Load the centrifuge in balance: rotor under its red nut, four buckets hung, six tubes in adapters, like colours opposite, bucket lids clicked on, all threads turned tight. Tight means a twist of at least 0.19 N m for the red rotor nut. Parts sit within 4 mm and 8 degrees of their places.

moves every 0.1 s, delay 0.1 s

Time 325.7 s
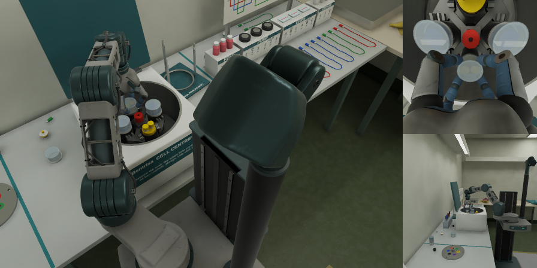C551 R431711458500600501400499510049t500466657i534500657m500535657r466500657e437628388

hold
hold
Ri467500484r532500485
Rt500513496i481500493m500481493r519500493
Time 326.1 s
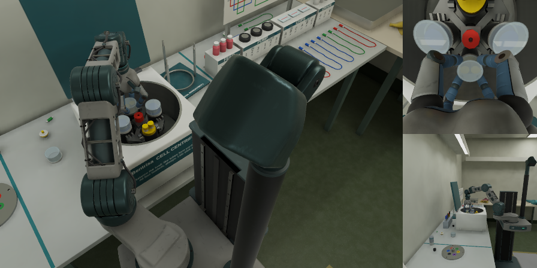C551 R431711458500600501400499510049t500466657i534500657m500535657r466500657e437628388

R502501499499501499500t500501500i498500500m500498500r502500500
Rt500498500i502500500m500502500r498500500
Rt500496500i504500500m500504500r496500500
Rt500493500i507500500m500506500r493500500
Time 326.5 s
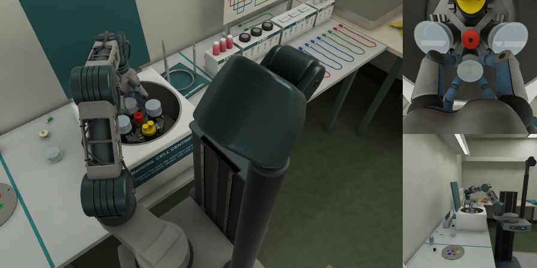C551 R431711458500600500401500511054t500464657i537500657m500537657r464500657e437628389

R500501500t500493500i507500500m500507500r493500500
Ri505500500r495500500
Rt500498500i502500500m500502500
hold
